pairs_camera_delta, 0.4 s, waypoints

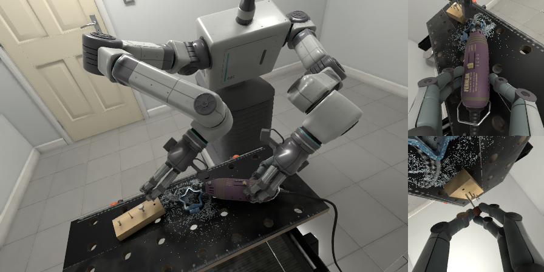R -133 130 495, -69 73 1, 13 14 -98, 0, tips 0 -9 145, 12 12 147, -12 1 144. L 119 124 503, -60 70 38, 25 -29 92, 42, tips 0 30 145, 12 -28 146, -12 -30 146. Camera 466, -16 -76 -63

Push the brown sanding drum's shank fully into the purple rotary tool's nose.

R: position x=+0 y=-2 z=+1 rotation rx=+0.0 ry=+2.5 rz=-1.8 thumb thumb_x=+0 thumb_y=+7 thumb_z=-3 index index_x=+0 index_y=-11 index_z=-4 middle middle_x=+0 middle_y=-1 middle_z=+0 | L: position x=+0 y=+0 z=+0 rotation rx=+0.0 ry=+0.1 rz=+0.0 grip=-15 thumb thumb_x=+0 thumb_y=-23 thumb_z=-8 index index_x=+0 index_y=+16 index_z=-4 middle middle_x=+0 middle_y=+19 middle_z=-5
